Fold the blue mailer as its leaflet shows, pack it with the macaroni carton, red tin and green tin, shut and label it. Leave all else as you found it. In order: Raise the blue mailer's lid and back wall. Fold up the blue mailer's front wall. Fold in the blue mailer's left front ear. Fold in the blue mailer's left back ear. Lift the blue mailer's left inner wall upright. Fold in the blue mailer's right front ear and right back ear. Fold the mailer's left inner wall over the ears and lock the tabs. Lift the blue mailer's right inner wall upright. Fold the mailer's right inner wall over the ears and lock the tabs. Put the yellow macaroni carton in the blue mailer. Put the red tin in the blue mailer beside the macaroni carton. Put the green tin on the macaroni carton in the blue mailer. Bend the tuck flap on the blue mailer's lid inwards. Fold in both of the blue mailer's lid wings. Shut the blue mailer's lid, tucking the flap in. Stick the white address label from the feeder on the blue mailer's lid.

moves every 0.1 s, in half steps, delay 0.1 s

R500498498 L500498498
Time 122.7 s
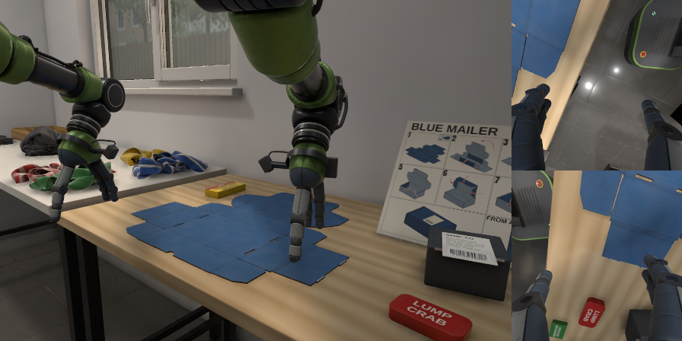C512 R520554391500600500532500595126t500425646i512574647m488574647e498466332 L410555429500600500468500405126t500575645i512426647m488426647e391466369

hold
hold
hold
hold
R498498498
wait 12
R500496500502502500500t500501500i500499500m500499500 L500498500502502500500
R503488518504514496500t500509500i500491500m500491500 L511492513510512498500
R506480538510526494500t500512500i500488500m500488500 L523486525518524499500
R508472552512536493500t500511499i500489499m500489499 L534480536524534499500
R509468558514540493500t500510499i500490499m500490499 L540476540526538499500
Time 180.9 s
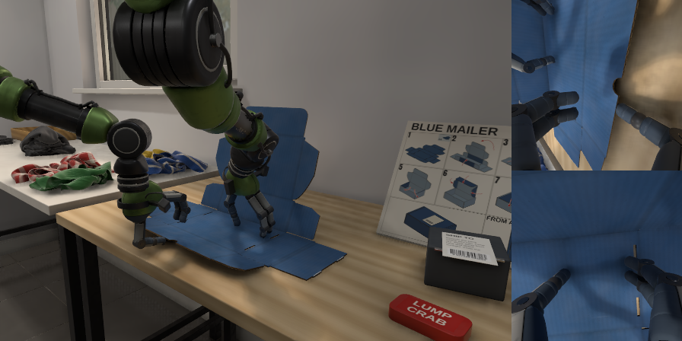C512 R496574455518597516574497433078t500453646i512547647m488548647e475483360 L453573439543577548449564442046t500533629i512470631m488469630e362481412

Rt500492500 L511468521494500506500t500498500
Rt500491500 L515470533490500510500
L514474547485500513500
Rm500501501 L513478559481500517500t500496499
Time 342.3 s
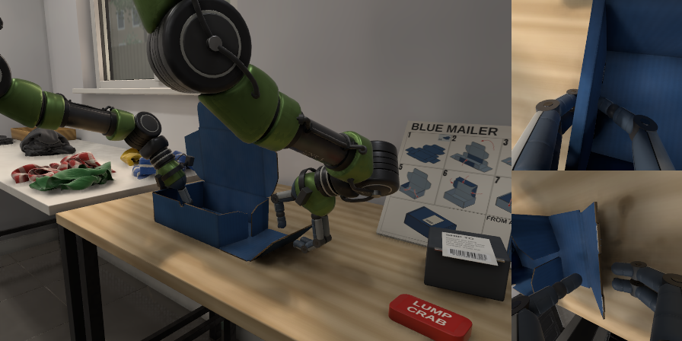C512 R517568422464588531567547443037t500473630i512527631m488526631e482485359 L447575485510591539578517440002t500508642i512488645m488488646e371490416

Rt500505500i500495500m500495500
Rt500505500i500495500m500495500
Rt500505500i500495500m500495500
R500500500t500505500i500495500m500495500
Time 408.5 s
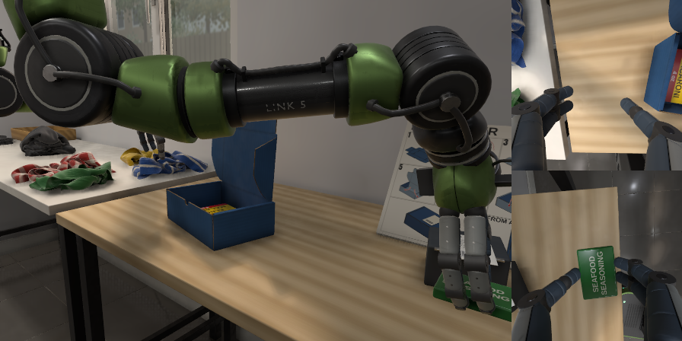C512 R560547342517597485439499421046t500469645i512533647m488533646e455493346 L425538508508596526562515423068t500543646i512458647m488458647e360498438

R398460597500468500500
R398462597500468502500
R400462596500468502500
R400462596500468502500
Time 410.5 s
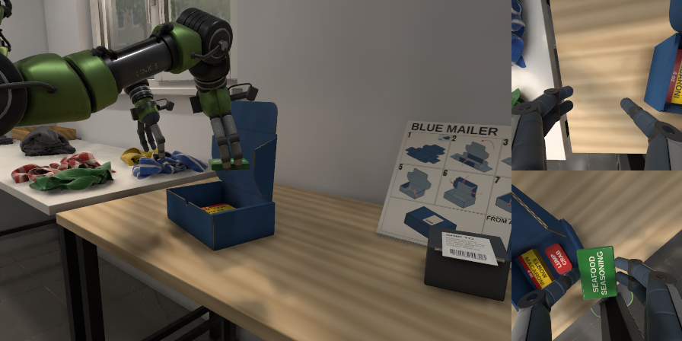C512 R486529426523597503523497403046t500469645i512533647m488533646e422497345 L425538508508596526562515423068t500543646i512458647m488458647e360498438

R446544628502468502500
R448542628502468502500
R448544628502468500500
R448544628502470500500
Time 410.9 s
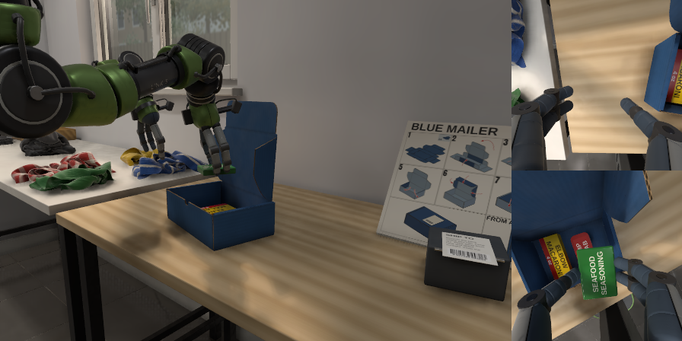C512 R476537450521597507542498409046t500469645i512533647m488533646e428498354 L424538508508596526562515423068t500543646i512458647m488458647e360498438

R448548624502470500500
R453554616502472500500
R470572587502478500500
R487590555
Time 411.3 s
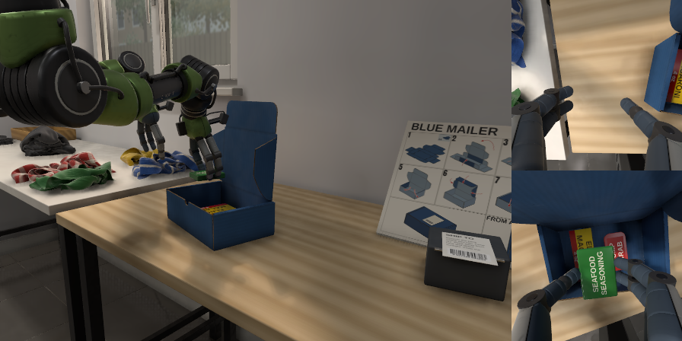C512 R468545470520597511556497417046t500469645i512533647m488533646e433496368 L424538508508596526562515423068t500543646i512458647m488458647e360498438

R499602526
R504602510
R502582502
R502558498
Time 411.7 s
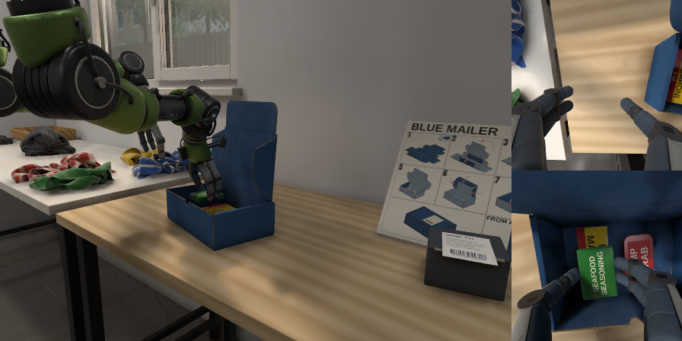C512 R467562475519597511559498420046t500469645i512533647m488533646e435494374 L424538508508596526562515423068t500543646i512458647m488458647e360498438

R500530498
R500514496
hold
hold
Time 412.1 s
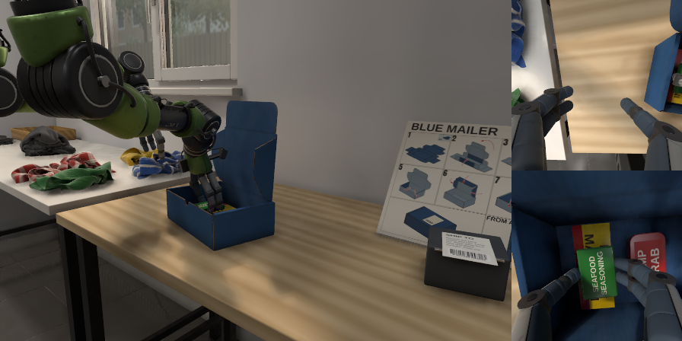C512 R467567475519597512559498419046t500469645i512533647m488533646e436494376 L424538508508596526562515423068t500543646i512458647m488458647e360498438

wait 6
R500498496t500508499i500492499m500492499
Rt500501500i500499500m500499500
Rt500499500i500502500m500502500
Rt500498500i500503500m500503500
Rt500497500i500504500m500504500
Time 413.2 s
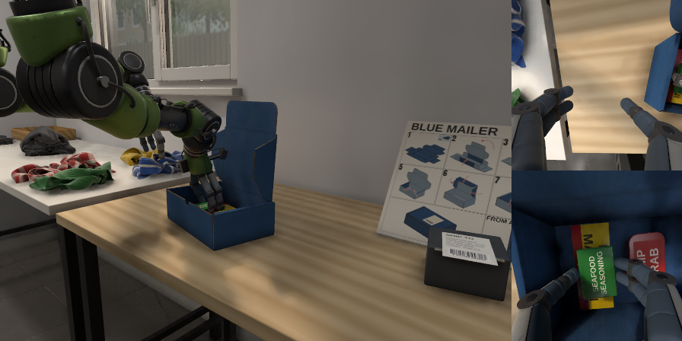C512 R467567475519597512559498419049t500468645i512534647m488534647e436494375 L424538508508596526562515423068t500543646i512458647m488458647e360498438

Rt500493500i500505500m500505500
Ri500504500m500503500
hold
hold
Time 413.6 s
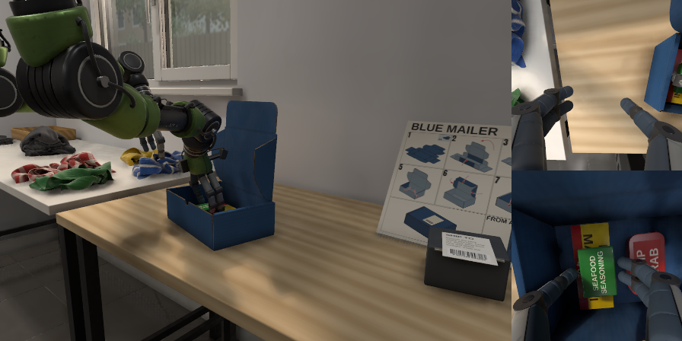C512 R467567475519597512559498419060t500462645i512539647m488539647e436494375 L424538508508596526562515423068t500543646i512458647m488458647e360498438

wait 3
R498474498t500508500i500492500m500492500 L504502492500500498500t500492500i500508500m500508500
R498446498t500512500i500488500m500488500 L509504484500502496500t500488500i500512500m500512500
R492410492t500511500i500488500m500488500 L513508479t500488500i500512500m500512500
R491390482500498500500t500509499i500493499m500493499 L513508477500502496500t500499500i500501500m500501500
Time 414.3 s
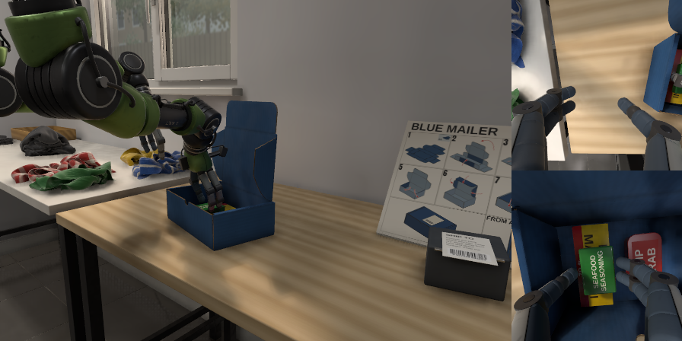C512 R467564475519597512559498419050t500466645i512533647m488533647e436494375 L425538507509596526562515423056t500537646i512464647m488464647e359498438

R500392456498490494500t500502500m500497500 L515508477498500496500t500490497i500508498m500508498
R519410429495484488500t500509497i500492498m500492498 L515508477498500496500t500496500i500504500m500504500
R540444404493476482500t500499500i500499500m500499500 L515508479498500496500t500491498i500507499m500507499
R557470388491472478500t500498501 L515508479500502496500t500480493i500517496m500516496
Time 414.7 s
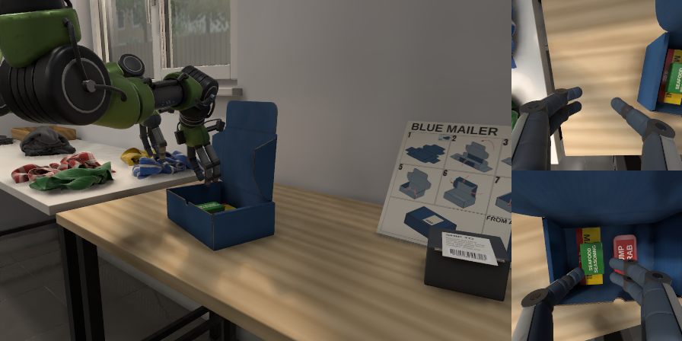C512 R467547470522597513563496422033t500475645i512525646m488525646e434496369 L428540504511596525562513422038t500528644i512472646m488472646e358498436

R565488381489468475500m500503501 L515508479500502496500t500495499i500504499m500504499
R568494379489468473500 L515508477498502496500t500506502i500496501m500497501
R567496381489468473500 L515508479498500496500t500512504
R567496381489468473500 L515508479498500494500m500495502
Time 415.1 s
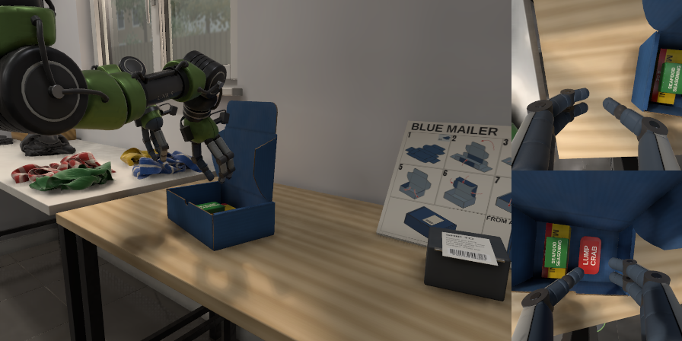C512 R478543451532594512574484434035t500473646i512525646m488525646e430497358 L430542501514596525561511422024t500520643i512479645m488479645e357498435

R567496381489468475500 L513510479
R567496381489468475500 L513510479
R567496381489468473500 L513508479500502496500
R565492385489468473500 L515508479498502496500
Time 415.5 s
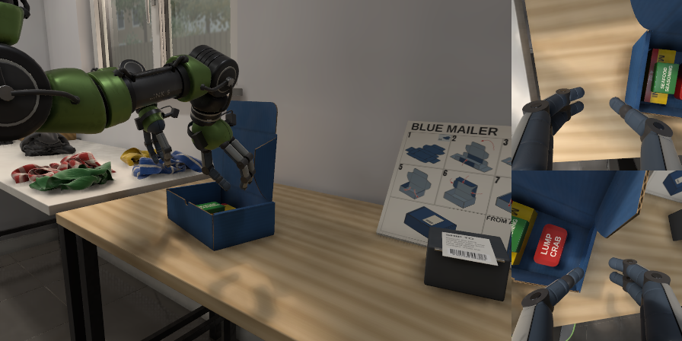C512 R489543431543589515581469450036t500473646i512525646m488526647e425498349 L433543497516596524561509422036t500527645i512474646m488474647e356497434

R561486399489468471500 L515508479498502494500
R554478418489466471500 L515508479
R542464458489466469500 L515508479500500494500
R530450495487464471500 L515508479
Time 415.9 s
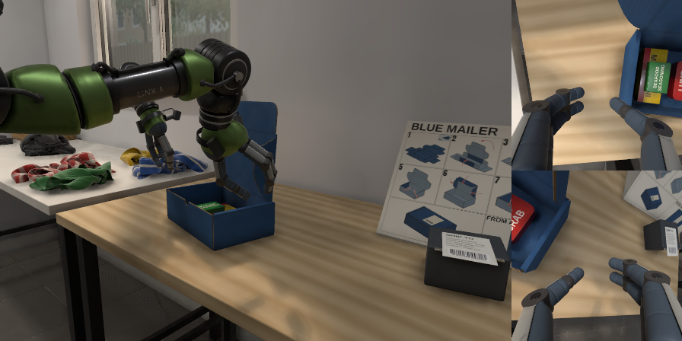C512 R499541416552584519583456465036t500473646i512525646m488526647e418497344 L435545494518596523561507421036t500527645i512474646m488474647e355497433

R512434541487464471500 L513510479498500496500
R501422574489466471500 L513510479498502496500
R492418596491466474500 L513510479498502496500
R487416604491468474500 L515508481498502494500
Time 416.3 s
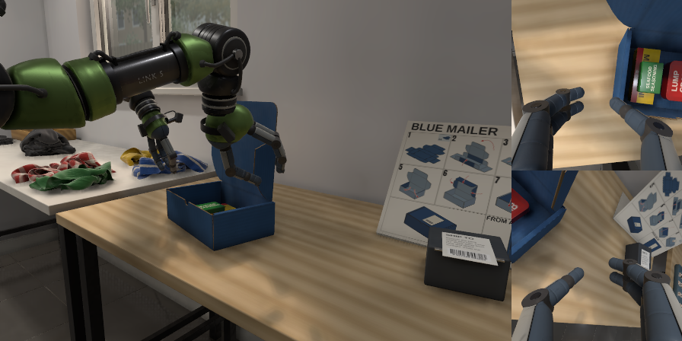C512 R504531418561575526579440488036t500473646i512525646m488526647e421497345 L438546491521595523561506421036t500527645i512474646m488474647e354497433

R485416605491468474500 L515508481
R485414605491468474500 L515508481
R485414605491468476500 L513508479500500496500
R485416605491468476500 L513508479500500494500
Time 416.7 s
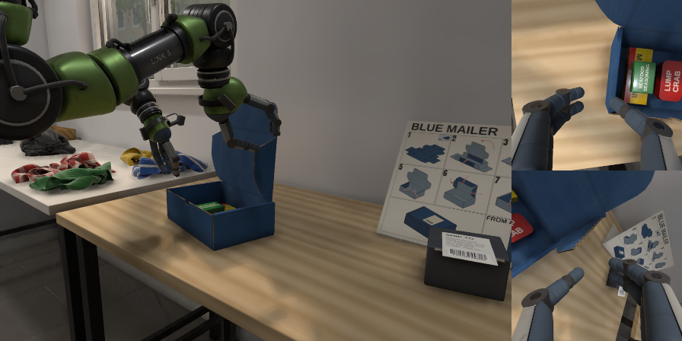C512 R502517435567566534569428506036t500473646i512525646m488526647e428498353 L441548487523595522560504420036t500527645i512474646m488474647e353497432

R485416605491468476500 L513508479498500494500
R485416603491468476500 L515508479
R487416604491468476500 L515508479498502496500
R488420598491470476500 L513508479
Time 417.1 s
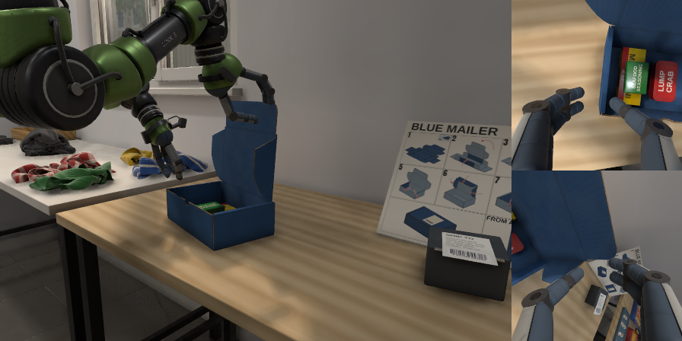C512 R500505451568560542558421519036t500473646i512525646m488526647e435496366 L444549485525594521561502420036t500527645i512474646m488474647e352497432

R491442570495478482500 L509506484
R494468538 L504502490500500498500
hold
hold
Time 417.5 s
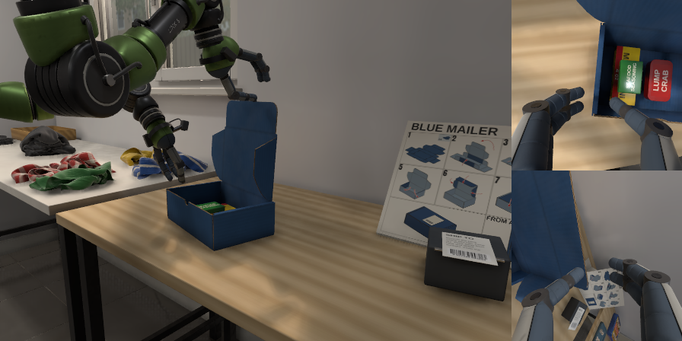C512 R499493466568553550543415531036t500473646i512525646m488526647e438493377 L446551482527594521560501420036t500527645i512474646m488474647e351497432

hold
hold
hold
R502524502496500506500 L504526504
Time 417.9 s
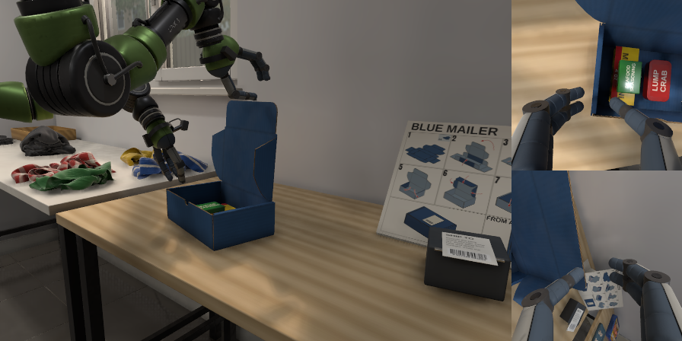C512 R499492467568553551543415531036t500473646i512525646m488526647e438493377 L446551481527594521560500420036t500527645i512474646m488474647e351497432

R504548506494500510500 L508554510
R508568508489500514500 L511576515
R508570510489500514500 L511578515
R506550506 L510556510
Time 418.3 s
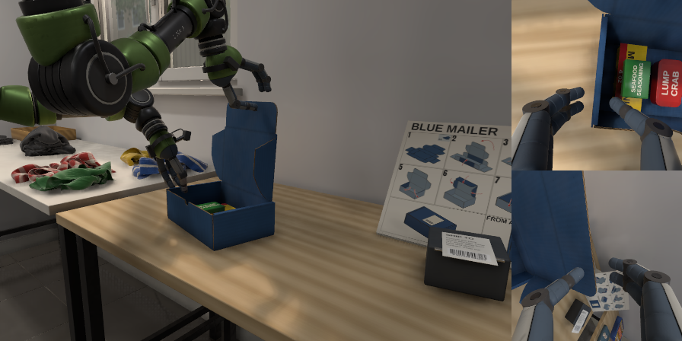C512 R499500468565558548547419535036t500473646i512525646m488526647e439493377 L447559483527594521560500420036t500527645i512474646m488474647e353497433

R502526502
hold
hold
hold
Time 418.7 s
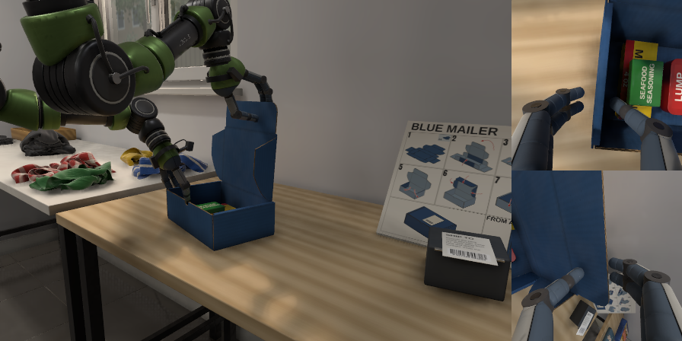C512 R500505469563561547549421537036t500473646i512525646m488526647e439493378 L448565485527594521560500420036t500527645i512474646m488474647e355497435

hold
Rt500505500i500496500m500495500 Lt500496501i500504501m500506500
hold
Rt500505500i500496500m500495500 Lt500496500i500505500m500506500
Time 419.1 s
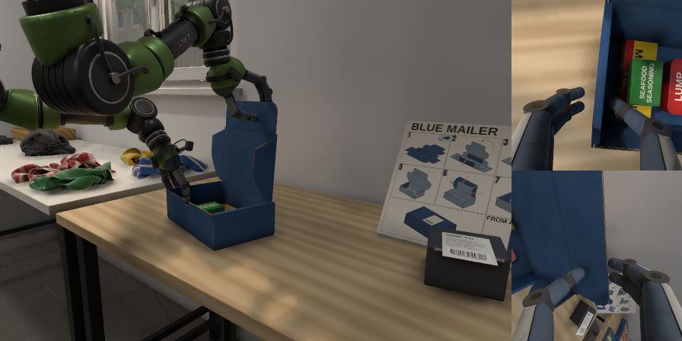C512 R500505469563561547549421537034t500474646i512525646m488525647e439493378 L448565484527594521560500420035t500527645i512474647m488475647e355497435

Rt500505500i500496500m500495500 L498498498t500494500i500506500m500506500
Rt500505500i500496500m500495500 Lt500494500i500506500m500506500
Rt500505500i500496500m500495500 Lt500495500i500506500m500506500
Rt500505500i500496500m500495500 Lt500494500i500506500m500506500
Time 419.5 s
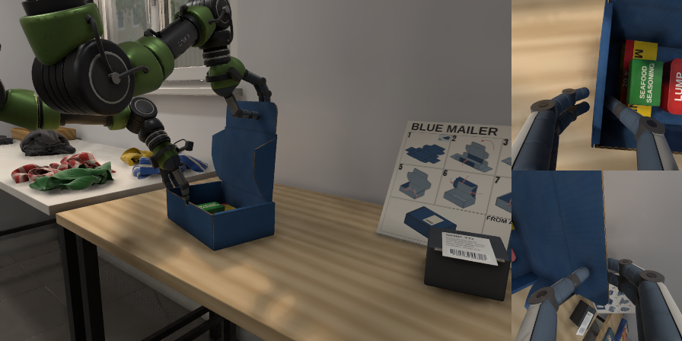C512 R500505469563561547549421537020t500481646i512519646m488518647e439493378 L448565484527594521560500420019t500519646i512482647m488484647e355497435

Rt500505500i500496500m500495500 Lt500494500i500506500m500506500
Rt500501500i500496500m500499500 Lt500494500i500506500m500506500
Rt500502499i500499500m500498499 Lt500499500i500506500m500506500
Rt500511496i500493498m500491497 Li500506499m500501499
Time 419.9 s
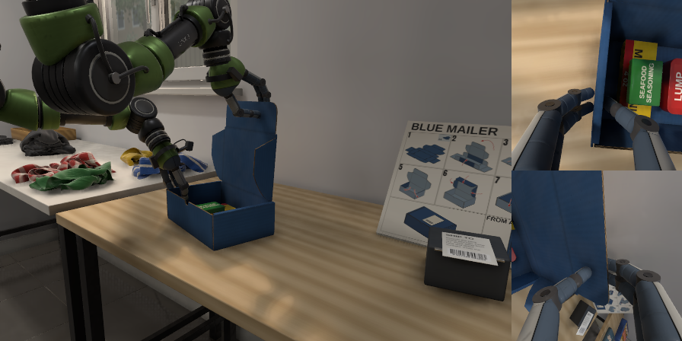C512 R500505469563562547549421537015t500484646i512516647m488516647e439493378 L448565484527594521560500420008t500514646i512489647m488490647e355497435

Rt500520491i500487495m500484494 Li500504499m500501499
Rt500525487i500482492m500480491 Lt500488495i500507497m500509496
Rt500520489i500483492m500481491 Lt500479490i500513493m500516493
Rt500518491i500483492m500480491 Lt500473485i500519490m500521490
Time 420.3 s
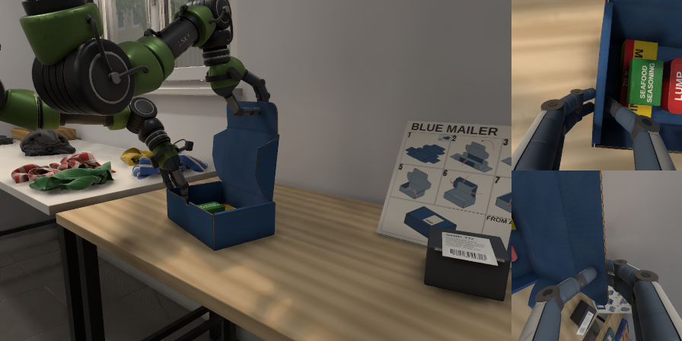C512 R500505469563562547550422537003t500492642i512513645m488512646e439492378 L448565484527594521560500420005t500514646i512491647m488491647e355497435

Rt500515493i500482492 Lt500474486
hold
Lt500475487
R500500498
hold
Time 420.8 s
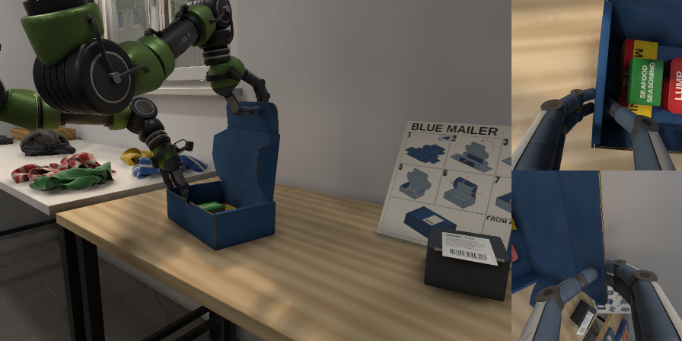C512 R500505469563562547550422537001t500493642i512512645m488511646e440492378 L448565484527594521560500420003t500512645i512492646m488492646e355497435

hold
R481504483504500496500
R459510468506500492500
R448518460511500486500
R448526460513500481500t500513494m500480490
R461534468519500475500
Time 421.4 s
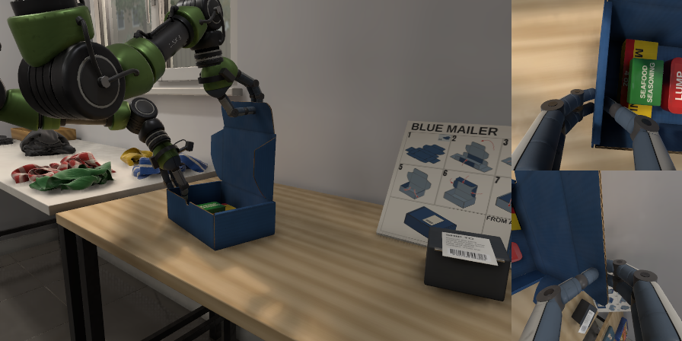C512 R495506466565559548547419535000t500494641i512512645m488511646e436494373 L448565485527594521560500420003t500512645i512492646m488492646e355497435

R475540479521500469500t500510496i500482491m500479489
R487544487526500465500
R492544490526500465500t500507498i500482491
R492544492526500465500
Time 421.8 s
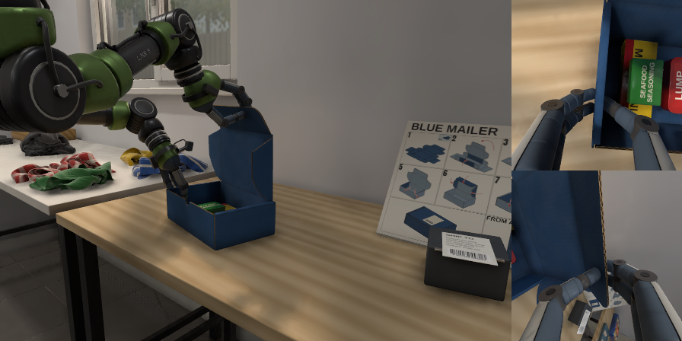C512 R491509462572545553536410526000t500497640i512511645m488511646e429497359 L448565484527594521560500420003t500513645i512492646m488492646e355497435

R492540490526500465500
R490540490526500463500t500510495i500484492
R490538490526500463500
R492538492526500463500
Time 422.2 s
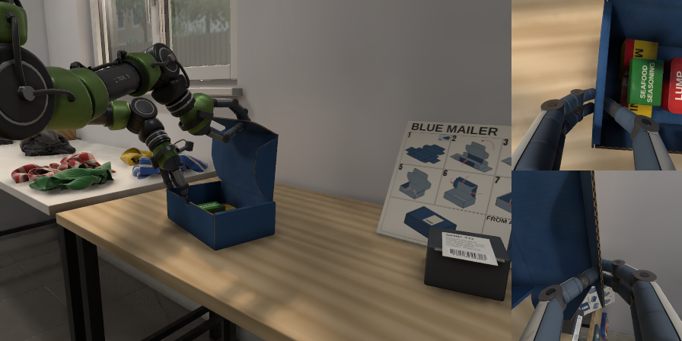C512 R490515461579518558514402511000t500495642i512510644m488509645e426498348 L448565484527594521560500420003t500513645i512492646m488492646e355498435

R496538494528498465500
R498540496528498465500
R498538496526498467500
R496530498517498475500
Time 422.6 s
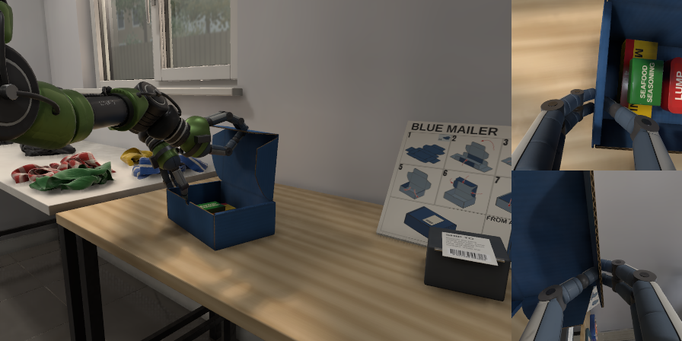C512 R489520461580492559494400495000t500495642i512510644m488509645e425497343 L448565484527594521560500420003t500513645i512492646m488492646e355497435

R496518498511498486500
R498510498
R500506498502500498500
R500506498502500498500
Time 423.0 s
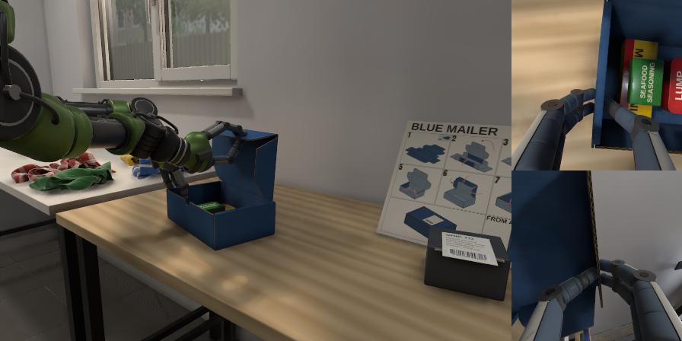C512 R489523461578478559483402487000t500495642i512509644m488509645e425497344 L448565484527594521560500420003t500512645i512492646m488492646e355497435

R500504498502500498500
R498504496502500498500t500510495
R498504496502500498500
hold
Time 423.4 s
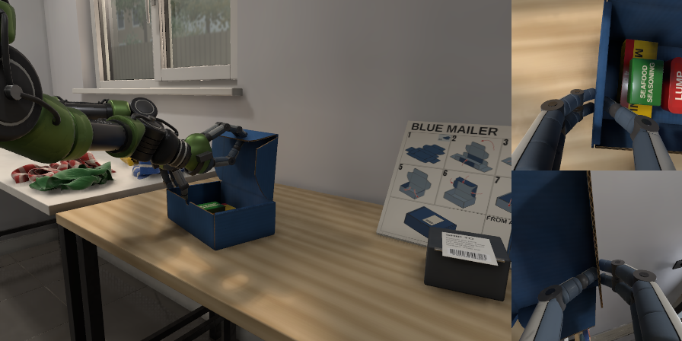C512 R489523461578477558481403486000t500495642i512509644m488509645e425497344 L448565484527594521560500420003t500512645i512492646m488492646e355497435

R500506498502500498500
hold
R500506498502500498500
hold
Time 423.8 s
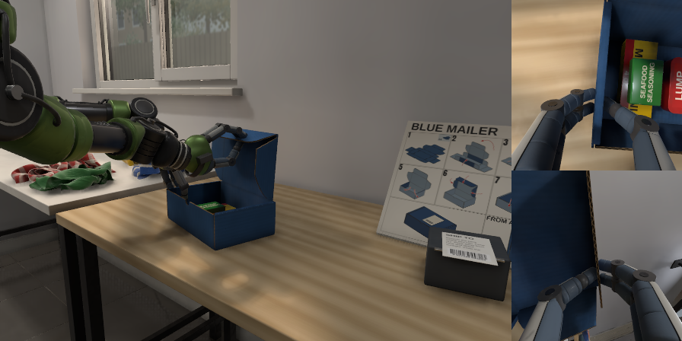C512 R489524461578475558480403485000t500494642i512509644m488509645e425498345 L448565484527594521560500420003t500512645i512492646m488492646e355497435

hold
hold
hold
R496494494494500508500t500505498i500492497m500490496 Lt500487495i500510496m500510496
R494484492487500515500t500501500i500499500m500499500 Lt500501500i500501500m500501500
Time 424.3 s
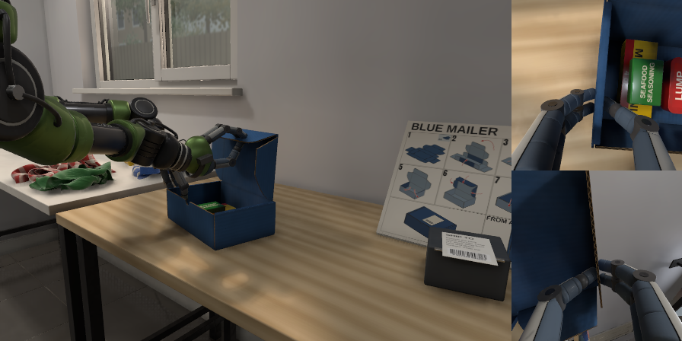C512 R489524461577474558479403484000t500494642i512509644m488509645e425498345 L448565484527594521560500420003t500512645i512492646m488492646e355497435

R490476490483500523500t500499500i500501500m500501500 Lt500501500i500499500m500499500
R490474490481500525500t500497500i500503500m500503500 Lt500502500i500497500m500497500
R490470492481500525500t500496500i500503499m500503499 Lt500502499i500496499m500496499
R490466492481500527500t500490501i500508500m500508500 Lt500507500i500490500m500490500
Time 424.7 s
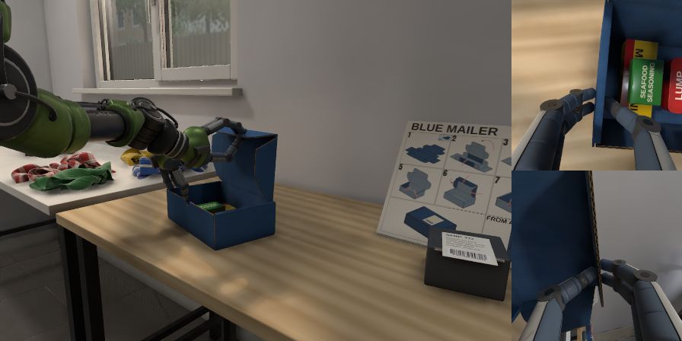C512 R488521460579487559489401492002t500493643i512512645m488512646e424497342 L448565485527594521560500420008t500516646i512490647m488490647e355497435

R490460494481500527500t500481502i500519501m500518500 Lt500517499i500483500m500483500
R488456493481500527500t500482502i500522501m500520500 Lt500514500i500483500m500483500
R479458487483500523500t500487502i500514501m500513501 Lt500508500
R465460474485500519500i500503501m500504501 L498494498
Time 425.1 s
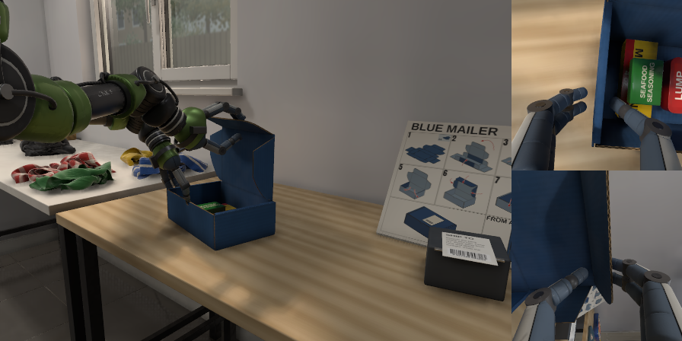C512 R487516459580506560505400504035t500476644i512528646m488527646e424497342 L448565484527594521560500420036t500529645i512476646m488476647e355497435

R444468457491500514500i500497501m500499501 L494472494i500498500m500498500
R430474449t500498500 L490446492
R444484457i500498500m500498500 L487424487
R467490474 L485420487
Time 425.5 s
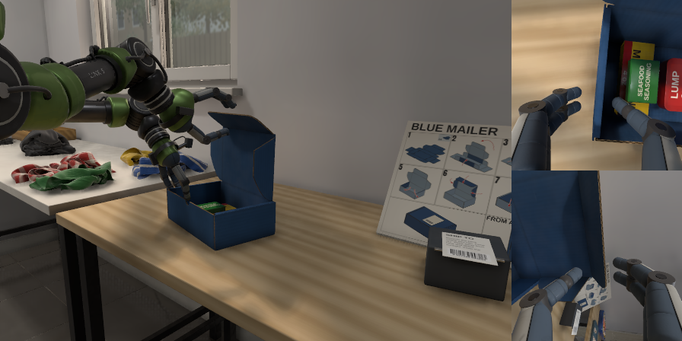C512 R479511454579518559514402510044t500470646i512531647m488531647e424497338 L448561484527594521560500420044t500531645i512470646m488470646e354497434

L488442491
hold
hold
hold
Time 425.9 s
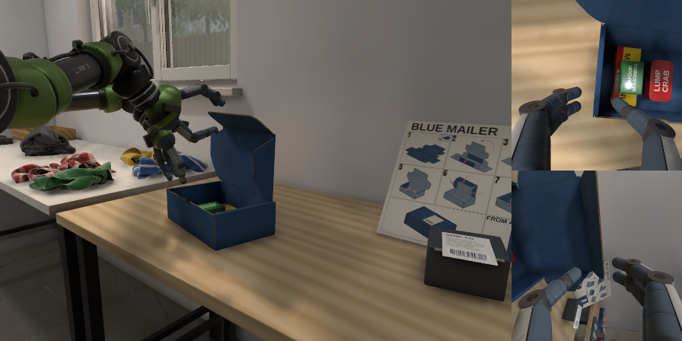C512 R475509450579518559514402510044t500469646i512530647m488530647e425496335 L446551482527594521560500420044t500531645i512470646m488470646e352497432

hold
L498498498
R502500496502502506500 L500494502502506498500
R506502494507508518500 L502486510508516494500
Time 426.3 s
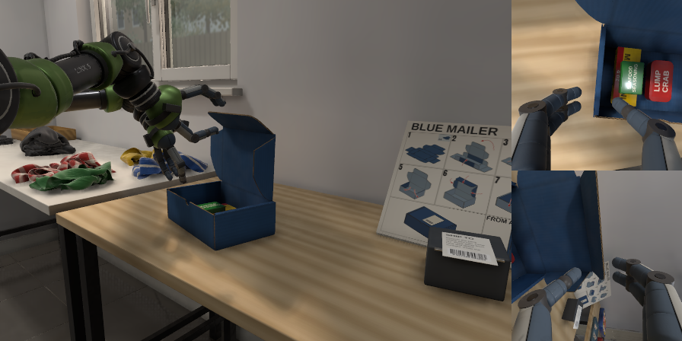C512 R475510451579518559514402510044t500469646i512530647m488530647e425496335 L446551483527594521560500420044t500531645i512470646m488470646e352497432

R512504491511514531500 L503480518512524493500
R517506489514518537500 L505476522516528491500
R519506487514518541500 L505476524516530491500
R519506487514518541500 L507474524519530489500
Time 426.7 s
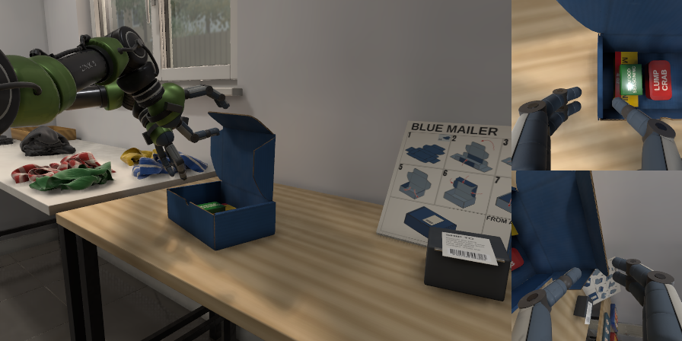C512 R477510450579526555528404504044t500469646i512530647m488530647e424497336 L446549485533592523551503414044t500531645i512470646m488470646e353497433

R517506487514518541500 L505474526517530489500
R517506487514518539500 L505474524517530489500
R517504489514518539500 L505476526516530491500
R519504489514518541500 L505476524518530491500
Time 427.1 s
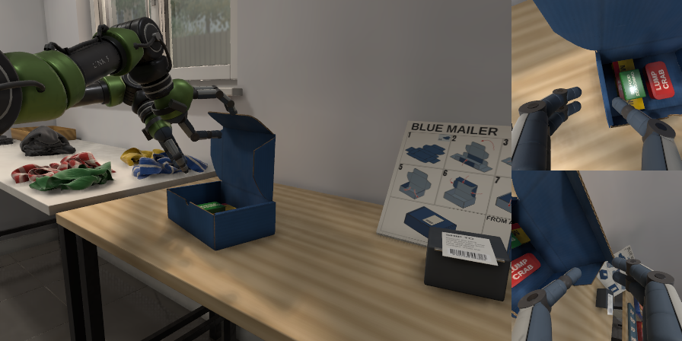C512 R480512447577540549549413492044t500469646i512530647m488530647e423497338 L448544490543587525536509407044t500531645i512470646m488470646e354497434

R519506487514518541500 L505476526518530491500
R519506487514518541500 L505476524518530491500
R519506487514518539500 L505476524516530491500
R519506487514518539500 L505476524516530491500
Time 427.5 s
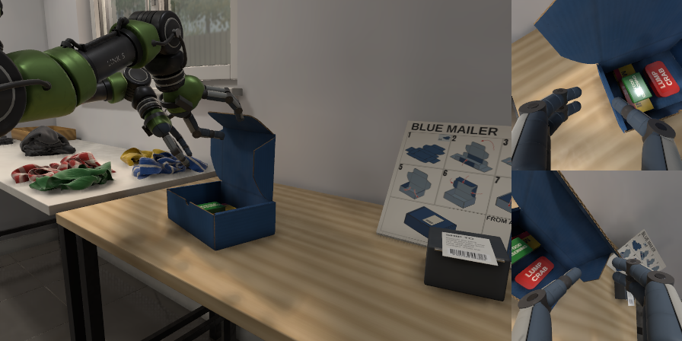C512 R484514446571554545567428480044t500469646i512530647m488530647e422497341 L449540494552582525520517404044t500531645i512470646m488470646e357498435

R521506487514518541500 L505474526516530491500
R521506487514518541500 L505474526519530489500
R521506487516518541500 L505476524517530489500
R519506487514518539500 L507476524516530491500
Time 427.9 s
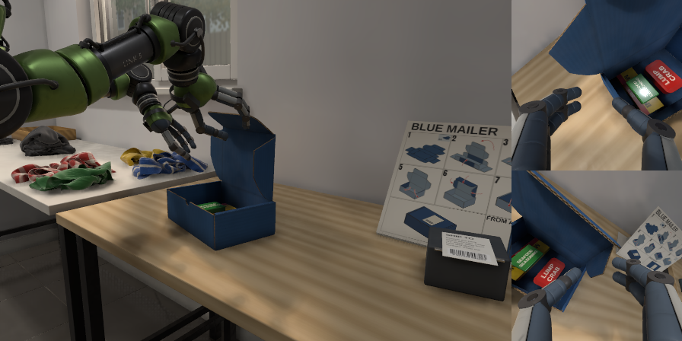C512 R486515444563564543577445469044t500469646i512530647m488530647e423497345 L450537498559577523506525403044t500531645i512470646m488470646e359498438

R519508487514518539500 L507474526516530491500
R521506487514520539500 L505474526518530491500
R521508487514520541500 L505476526518528491500
R521506487514518541500 L505476526518528491500
